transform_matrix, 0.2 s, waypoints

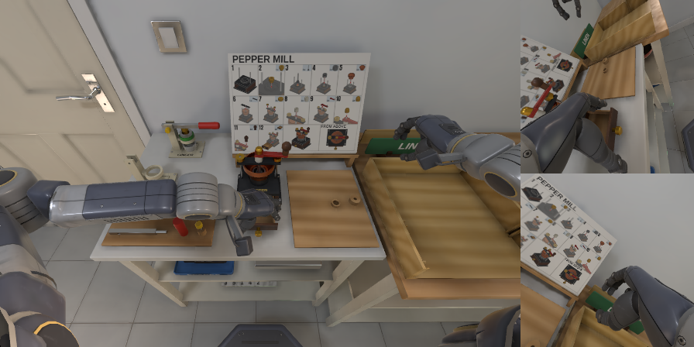R 509 -347 226, 47 1 -88, 88 1 47, 36, tips 15 22 124, 24 72 126, 7 72 126, -10 40 66, -21 39 60. L 375 5 74, 2 2 -100, -56 83 1, 96, tips 15 15 122, 21 -105 125, 4 -109 124, -12 -110 120, -28 -107 100. Base. Head 0 49. Camera 111 -1 579, 66 0 -75, 0 -100 0
right matrix: -0.015 0.884 0.466 0.509 1.000 0.011 0.010 -0.347 0.003 0.467 -0.884 0.226; gripper: 0.036; thumb: 0.015 0.022 0.124; index: 0.024 0.072 0.126; middle: 0.007 0.072 0.126; ring: -0.010 0.040 0.066; little: -0.021 0.039 0.060
left matrix: -0.831 -0.555 0.019 0.375 -0.555 0.832 0.021 0.005 -0.027 0.007 -1.000 0.074; gripper: 0.096; thumb: 0.015 0.015 0.122; index: 0.021 -0.105 0.125; middle: 0.004 -0.109 0.124; ring: -0.012 -0.110 0.120; little: -0.028 -0.107 0.100
base: 0.000 0.000 0.000
head: 0.002 0.850

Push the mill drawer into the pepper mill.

right matrix: -0.015 0.884 0.467 0.509 1.000 0.011 0.010 -0.347 0.003 0.467 -0.884 0.226
left matrix: -0.735 -0.679 0.006 0.354 -0.678 0.734 0.024 0.005 -0.020 0.014 -1.000 0.071; index: 0.021 -0.109 0.122; little: -0.028 -0.108 0.100
head: 0.005 0.849
